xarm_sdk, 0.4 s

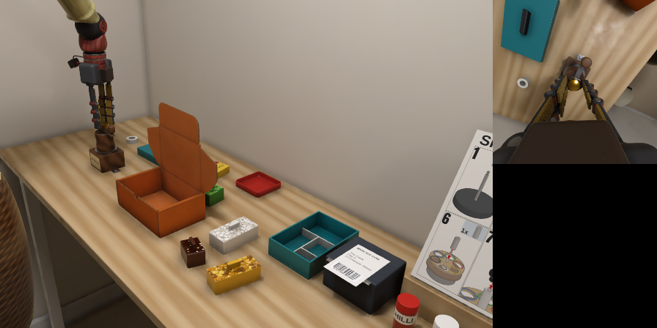R 645 148 155, -1 0 -100, -99 -15 1, 34. Base. Camera -283 -847 625, 80 43 -43, 48 -88 2
arm.set_servo_cartesian([644.9, 147.6, 155.1, 179.6, 0.0, -81.2])
arm.set_gripper_position(216)
base.move(0.0, 0.0, 0.0)

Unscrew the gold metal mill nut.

arm.set_servo_cartesian([644.7, 147.3, 155.6, 179.6, -0.1, -125.5])
arm.set_gripper_position(0)
